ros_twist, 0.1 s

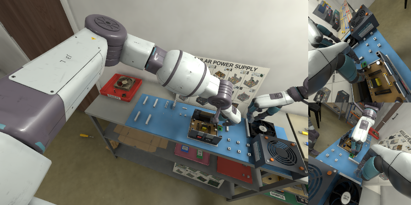R 644 -369 968, 0 1 -100, 8 100 1, 0, tips 22 45 153, 24 75 155, 9 56 79. L 599 -216 925, 25 15 -96, -8 99 14, 27, tips 21 -25 153, 22 -90 155, 9 -54 93. Base. Head 14 48. Camera 140 19 1517, 64 16 -75, 25 -97 0

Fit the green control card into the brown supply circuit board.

right_twist: {linear: {x: 0.000, y: 0.000, z: 0.000}, angular: {x: 0.00, y: 0.00, z: 0.00}}
right_gripper: {position: 0.000}
right_thumb: {thumb_x: 0.000, thumb_y: 0.000, thumb_z: 0.000}
right_index: {index_x: 0.000, index_y: 0.000, index_z: 0.000}
right_middle: {middle_x: 0.000, middle_y: 0.000, middle_z: 0.000}
left_twist: {linear: {x: 0.006, y: -0.012, z: -0.010}, angular: {x: -0.11, y: -0.01, z: 0.68}}
left_gripper: {position: 0.027}
left_thumb: {thumb_x: 0.000, thumb_y: 0.000, thumb_z: 0.000}
left_index: {index_x: 0.000, index_y: 0.000, index_z: 0.000}
left_middle: {middle_x: 0.000, middle_y: 0.000, middle_z: 0.000}
cmd_vel: {linear: {x: 0.000, y: 0.000}, angular: {z: 0.00}}
head: {pan: 0.00, tilt: 0.00}
